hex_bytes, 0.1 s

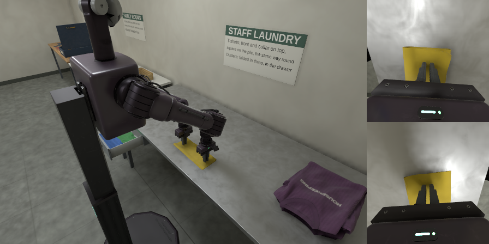R 103 873 941, 0 100 0, -80 0 -60, 8. L -26 873 1112, 0 100 0, 80 0 59, 8. Base. Camera 1693, -2 54 84, 100 4 0

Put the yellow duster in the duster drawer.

7FF7FE806800800800EAF800800807800800800EAA800800800
